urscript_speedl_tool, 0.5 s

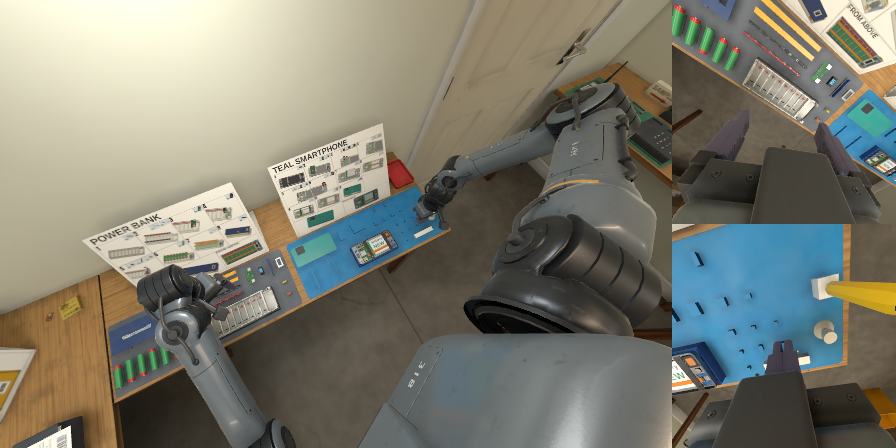R 326 859 403, 0 100 0, 91 0 41, 3. L -317 680 80, 0 100 0, 62 0 79, 94. Base. Head -52 66. Camera 901, 0 91 41, 100 0 0

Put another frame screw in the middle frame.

speedl(in_tool([-0.054, -0.210, -0.024, 0.00, -0.01, -0.06]), a=5) # right
rq_move(242) # right
speedl(in_tool([0.000, 0.000, 0.000, 0.00, 0.00, 0.00]), a=5) # left
rq_move(0) # left
set_base([0.000, 0.000, 0.000])
set_head([0.00, 0.00])
